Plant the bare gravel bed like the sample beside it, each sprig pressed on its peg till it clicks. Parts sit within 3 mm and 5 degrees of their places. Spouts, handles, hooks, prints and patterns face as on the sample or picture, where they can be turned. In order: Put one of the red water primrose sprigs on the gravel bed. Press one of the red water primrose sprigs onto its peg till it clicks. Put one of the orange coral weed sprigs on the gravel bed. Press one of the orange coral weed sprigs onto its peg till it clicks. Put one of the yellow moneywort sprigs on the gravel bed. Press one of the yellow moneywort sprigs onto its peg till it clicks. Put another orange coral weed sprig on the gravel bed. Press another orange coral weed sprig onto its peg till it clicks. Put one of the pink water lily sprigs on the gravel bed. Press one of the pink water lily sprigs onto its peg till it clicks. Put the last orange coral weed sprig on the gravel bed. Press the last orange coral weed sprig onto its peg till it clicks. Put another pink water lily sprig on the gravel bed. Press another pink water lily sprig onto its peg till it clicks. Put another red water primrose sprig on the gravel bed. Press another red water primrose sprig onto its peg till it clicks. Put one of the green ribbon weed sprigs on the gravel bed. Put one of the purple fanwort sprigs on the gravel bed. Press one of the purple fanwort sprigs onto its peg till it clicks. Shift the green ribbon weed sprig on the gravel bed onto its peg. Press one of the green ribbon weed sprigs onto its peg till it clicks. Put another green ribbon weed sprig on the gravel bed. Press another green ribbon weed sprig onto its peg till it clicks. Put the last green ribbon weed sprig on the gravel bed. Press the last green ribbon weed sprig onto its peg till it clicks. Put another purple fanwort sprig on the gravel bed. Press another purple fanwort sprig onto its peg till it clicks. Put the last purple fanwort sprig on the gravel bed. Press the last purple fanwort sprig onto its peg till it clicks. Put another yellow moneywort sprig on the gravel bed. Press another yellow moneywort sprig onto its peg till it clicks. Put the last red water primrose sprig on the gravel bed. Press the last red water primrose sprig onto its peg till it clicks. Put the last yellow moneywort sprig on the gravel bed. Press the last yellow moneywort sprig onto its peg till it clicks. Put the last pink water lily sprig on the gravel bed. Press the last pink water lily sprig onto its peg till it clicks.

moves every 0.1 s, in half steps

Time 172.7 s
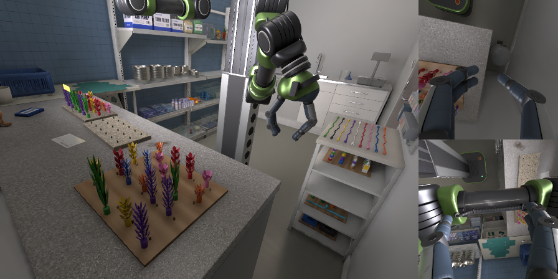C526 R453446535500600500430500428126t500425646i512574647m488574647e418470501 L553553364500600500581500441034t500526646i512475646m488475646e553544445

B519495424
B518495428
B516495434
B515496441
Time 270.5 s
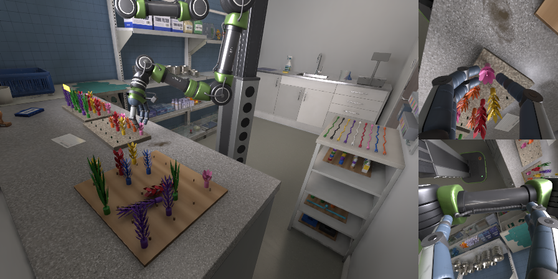C526 R443446561500600500409500458126t500425646i512574647m488574647e398470540 L434586445498600502478501402028t500523646i512477647m488478647e520556478

L503470500499500498500t500494500i500505500m500505500
L503474500t500494500m500505500
L501482502497500497500t500494500m500505500
L500488500t500494500i500506500m500505500
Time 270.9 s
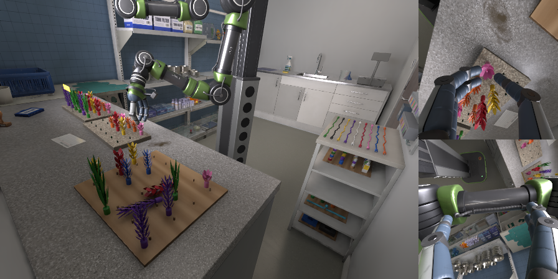C526 R443446561500600500409500458126t500425646i512574647m488574647e398470540 L434582445499600501478501402020t500518646i512481647m488482647e519555477

L501492502t500494500i500505500m500505500
L501494502499500498500t500494500i500505500m500505500
L501498502t500494500i500506500m500505500
Lt500494500i500506500m500505500
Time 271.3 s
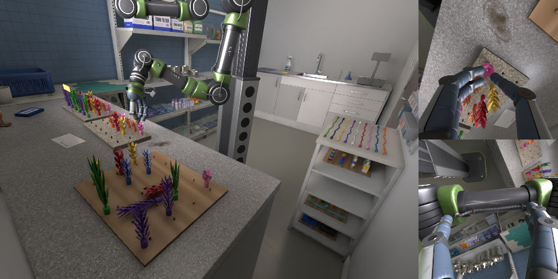C526 R443446561500600500409500458126t500425646i512574647m488574647e398470540 L434581445500600500478500402008t500511646i512486647m488487647e518555477

L503504500t500494500i500506500m500505500
L503506500i500506500m500506500
L503508500i500506500m500506500
L503508500t500496498i500503499m500502499
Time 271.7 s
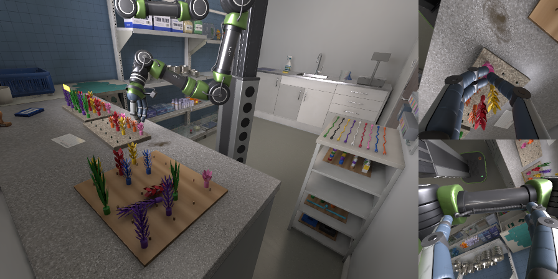C526 R443446561500600500409500458126t500425646i512574647m488574647e398470540 L434582445500600500478500402000t500506646i512493647m488493647e518555477

L503510500t500495497i500504498m500503498
L503514500t500494497i500504498m500504498
L503520503t500493497i500506498m500506498
L503522503t500498499i500502499m500502499
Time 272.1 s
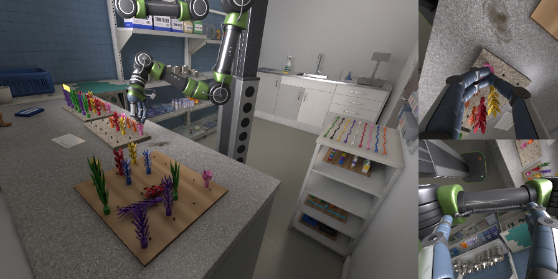C526 R443446561500600500409500458126t500425646i512574647m488574647e398470540 L434583445500600500478500402000t500503644i512495646m488495646e519555477

L504528505t500495498i500504499m500504499
L503530503t500491496i500507497m500507497
hold
hold
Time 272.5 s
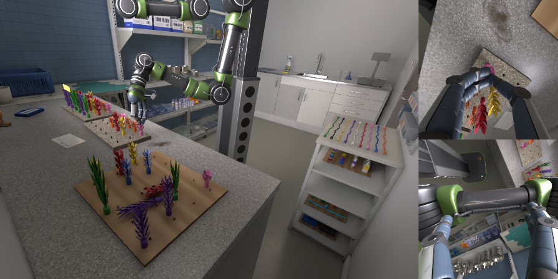C526 R443446562500600500409500458126t500425646i512574647m488574647e398470540 L434584445499600499478499402000t500503644i512496645m488496645e519555477

hold
hold
hold
L504510502t500494498i500504499m500504499
L503494500t500506500i500494500m500494500
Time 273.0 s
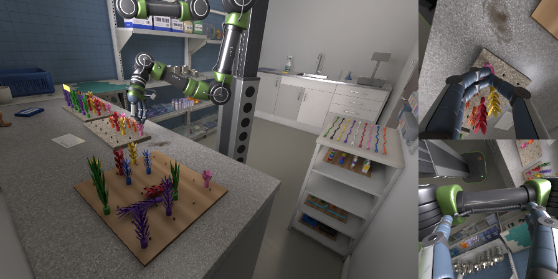C526 R443446561500600500409500458126t500425646i512574647m488574647e398470540 L434584445500600500478500402000t500503644i512496645m488496645e519555477

L504478489t500518501i500484501m500484501
L504464473t500521502i500484501
L509458441t500518502i500484502m500484502
L513464412m500490501
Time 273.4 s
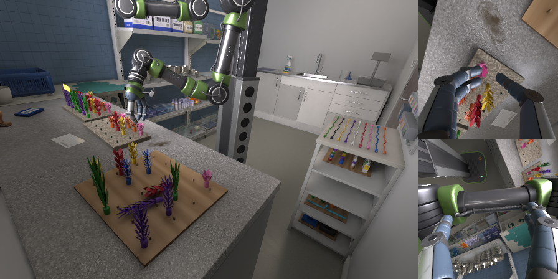C526 R443446561500600500409500458126t500425646i512574647m488574647e398470540 L434579440500600500478500402027t500523645i512479646m488479647e517555477

L515470382
L514474365
L513476355i500499500
L512478351
